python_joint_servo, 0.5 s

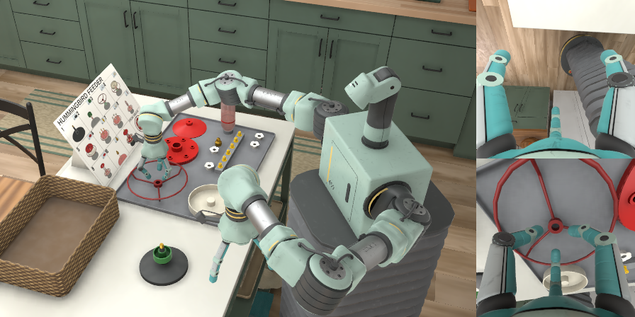R joints 87 57 -109 59 -103 84 -32, 530 -533 62, 0 1 -100, -99 -14 0, 46, tips 0 -31 147, 27 16 146, -27 16 146. L joints 109 36 -86 111 -112 121 -54, 429 142 324, 0 0 -100, 0 -100 0, 142, tips 0 82 147, 71 -41 147, -71 -41 147. Torso joints 387. Base. Camera 690 1013 1362, -22 -75 -63, -96 27 1
right.servo_j([1.516, 0.992, -1.905, 1.027, -1.805, 1.460, -0.555])
right.gripper.move(0.046)
right.move_thumb(0.000, -0.031, 0.147)
right.move_index(0.027, 0.016, 0.146)
right.move_middle(-0.027, 0.016, 0.146)
left.servo_j([1.900, 0.622, -1.508, 1.943, -1.952, 2.109, -0.940])
left.gripper.move(0.142)
left.move_thumb(0.000, 0.082, 0.147)
left.move_index(0.071, -0.041, 0.147)
left.move_middle(-0.071, -0.041, 0.147)
torso.move(0.387)
base.move(0.000, 0.000, 0.000)

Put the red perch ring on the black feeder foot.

right.servo_j([1.509, 0.990, -1.904, 1.020, -1.806, 1.451, -0.558])
right.gripper.move(0.047)
